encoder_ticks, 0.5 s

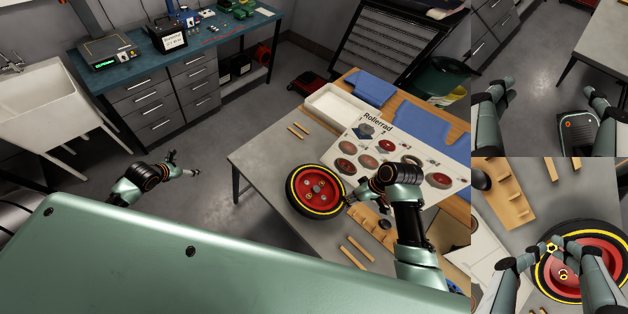R joints 1 30 103 30 -102 -116, 418 -375 128, 0 0 -100, -53 85 0, 5, tips 0 -11 145, 12 11 146, -12 11 146. L joints -31 35 127 21 -53 103, 403 300 151, 60 -11 -79, -18 -98 0, 107, tips 0 63 145, 12 -61 147, -12 -62 147. Torso joints 931. Base. Camera 118 15 797, 50 12 -86, 23 -97 0
2058,2384,3220,2393,884,734,5,0,-11,145,12,11,146,-12,11,146,1691,2443,3494,2292,1443,3214,107,0,63,145,12,-61,147,-12,-62,147,931,0,0,2048

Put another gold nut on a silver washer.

2091,2211,3215,2217,844,168,0,0,0,139,12,1,142,-12,2,143,1689,2443,3495,2292,1444,3215,107,0,63,145,12,-61,147,-12,-62,146,931,0,0,2048
